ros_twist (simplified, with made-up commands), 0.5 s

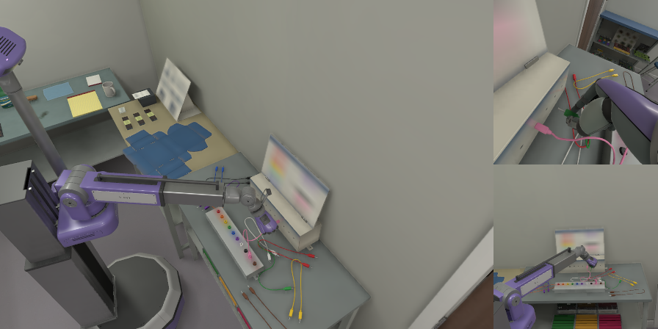R 810 -297 111, 30 24 -93, 23 -96 -17, 0, tips 16 37 123, 16 58 121, 7 33 70, -8 29 64, -17 31 56. Base. Camera 445 -1112 1392, 21 68 -70, 95 -32 -3

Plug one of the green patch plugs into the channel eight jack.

twist: {linear: {x: 0.025, y: 0.013, z: -0.050}, angular: {x: 0.00, y: 0.03, z: -0.02}}
gripper: {position: 0.000}
thumb: {thumb_x: -0.005, thumb_y: -0.030, thumb_z: 0.016}
index: {index_x: -0.006, index_y: 0.031, index_z: 0.016}
middle: {middle_x: 0.000, middle_y: 0.000, middle_z: 0.000}
ring: {ring_x: 0.000, ring_y: 0.000, ring_z: 0.000}
little: {little_x: 0.000, little_y: 0.000, little_z: 0.000}
cmd_vel: {linear: {x: 0.000, y: 0.000}, angular: {z: 0.000}}
